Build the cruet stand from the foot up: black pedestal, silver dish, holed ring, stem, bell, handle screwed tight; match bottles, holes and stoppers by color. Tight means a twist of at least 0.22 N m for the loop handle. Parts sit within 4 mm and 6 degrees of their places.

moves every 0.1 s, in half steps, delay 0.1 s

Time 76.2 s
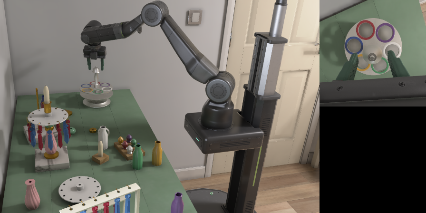C526 R428669704501597525600500497056e504579647

R524498410494536500500
R530510389492546500500
R532522376490552503474
R533526371491554505500
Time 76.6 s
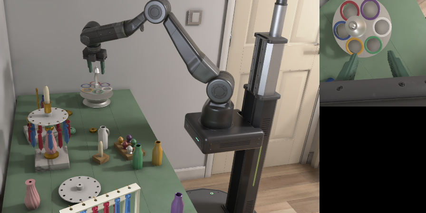C526 R433670684506598519595500468056e507574638

R533526370491556505500
R533528370491556505500
R533528371492556507500
R533528371492556507500
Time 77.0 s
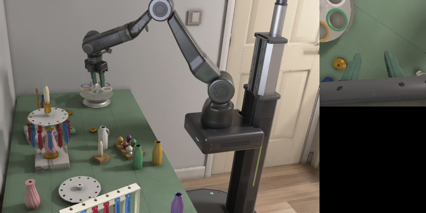C526 R439676656509599510574501433030e511569627

R533526370492556509500
R531526370494556508500
R532526374494554508500
R531530385496550507500
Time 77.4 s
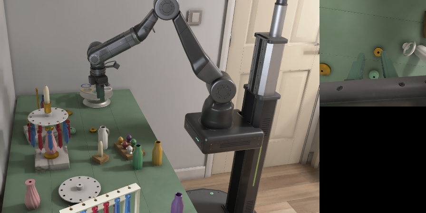C526 R446682628505600503540501408030e515566615

R526534398498544507500
R519534423498534507500
R514530448497524505500
R507522473499512502500
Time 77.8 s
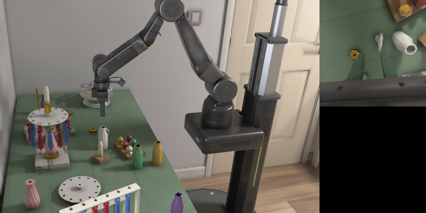C526 R451690608501600501512501401030e516566607

R504516491498504501500
R501508498
hold
hold
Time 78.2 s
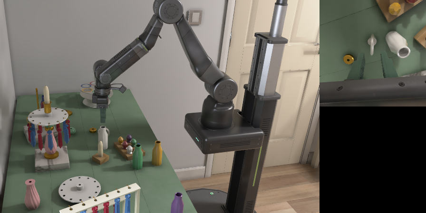C526 R451693605500600500508500400030e515567606

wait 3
R501500502
hold
R501498502
hold
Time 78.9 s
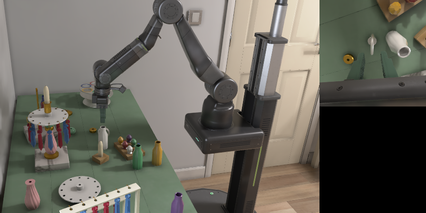C526 R451693606500600500508500400030e515567606

hold
R504510501500506500500
R504524501500510500500
R504540501500514500500
R504552501500516500500
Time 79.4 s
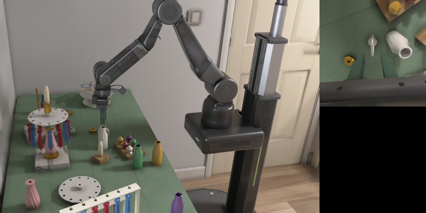C526 R451696606500600500503500400030e512570606

R504556501500510500500
R504550501500504500500
R502534501
R502518501
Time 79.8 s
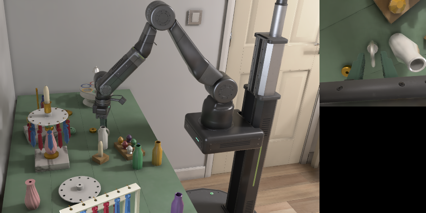C526 R452708606501600500497500400030e507575604

R502506499501500502500
hold
hold
hold
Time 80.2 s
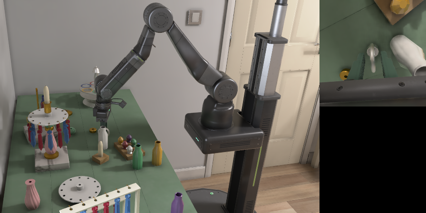C526 R452709606500600500497500400030e506576604

R501498502500500500470
hold
hold
hold
hold
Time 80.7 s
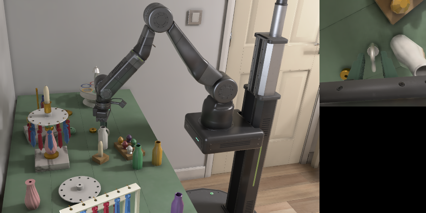C526 R452709606500600500497500400011e506576604

hold
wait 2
R502492499
R501484502500498500500
R499472511500492500500
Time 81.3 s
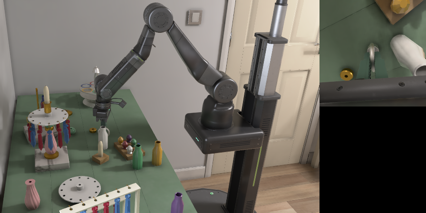C526 R452708606500600500497500400007e507575604

R497462524500484500500
R493452540500472500500
R489450553500462500500
R486450565500454500500
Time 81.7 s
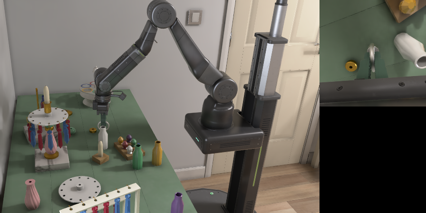C526 R450700612500600500513500401007e511570610

R484452573500446500500
R483452578500444500500
R483452578502444499500
R481452577502442501500
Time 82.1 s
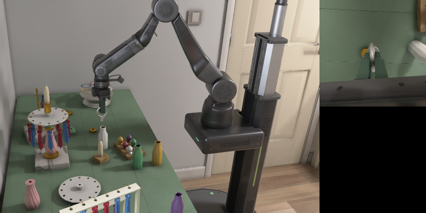C526 R446690628500600499550499413007e513567619

R483452576501442502500
R483452578500444500500
R483454578500444500500
R483454576500442500500
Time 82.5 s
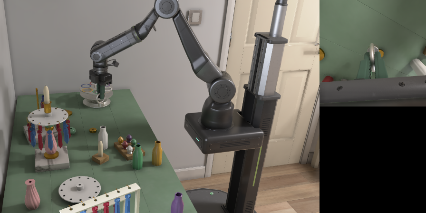C526 R442680645500600500581500442007e515566627

R483452576500442500500
R483452576502444499500
R485454575502444501500
R485452575501442502500
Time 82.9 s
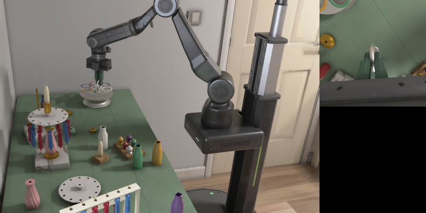C526 R438670662501600500598499481007e514567635

R483450578500442500500
R483452576500444500500
R483454576500444500500
R485452575501442502500
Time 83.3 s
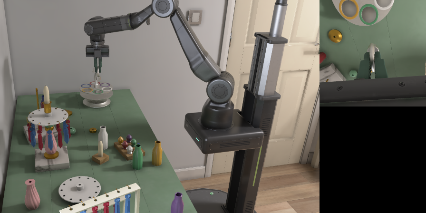C526 R434660679500600499597500523007e512570642

R484454573501444502500
R486460567500448500500
R488470560502454499500
R492482544502466501500
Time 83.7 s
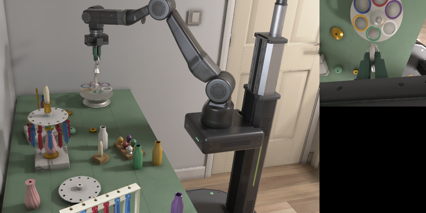C526 R430651695501600499580500560007e508575650

R494492531500478500500
R498498515500488500500
R501504504500494500500
R502502499
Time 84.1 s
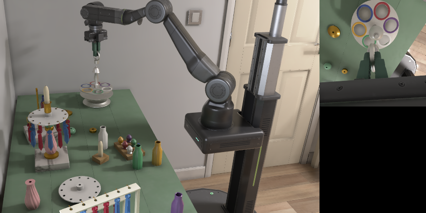C526 R429650701500600500570500571007e507578652

R502500499
hold
hold
hold
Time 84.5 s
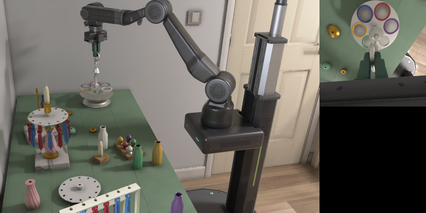C526 R429650701500600500570500572007e507578652

hold
hold
R505496496
hold
R503498497
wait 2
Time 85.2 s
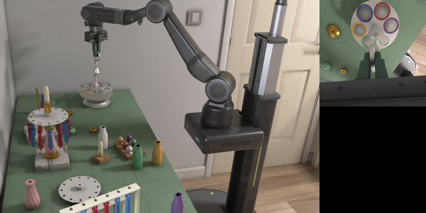C526 R429650700500600500570500571007e507578652

R501498504
R499500511
R497504518
R495508520
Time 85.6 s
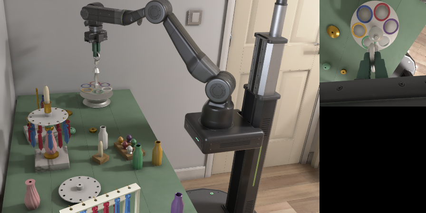C526 R428651702500600500570500572007e506579654

R495510520
R496512516
R498512507
R501512502
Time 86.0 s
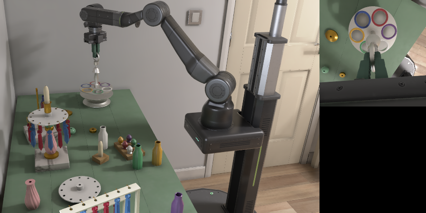C526 R427654706500600500570500571007e504583656

R504510499
R504506499
R503504497
hold
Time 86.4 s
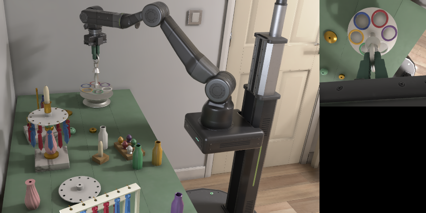C526 R427656706500600500570500571007e504583656

R501502498
hold
hold
R501502498501546502500
R501502498501590502500
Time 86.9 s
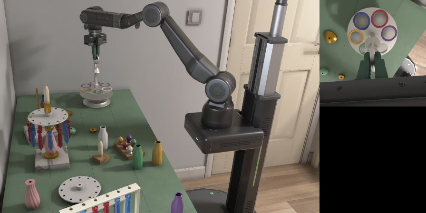C526 R427656706500600500578500562007e504583656

R501502498500606500500
R501502498500608500500
R501502498500610500500
R501502498500610500500
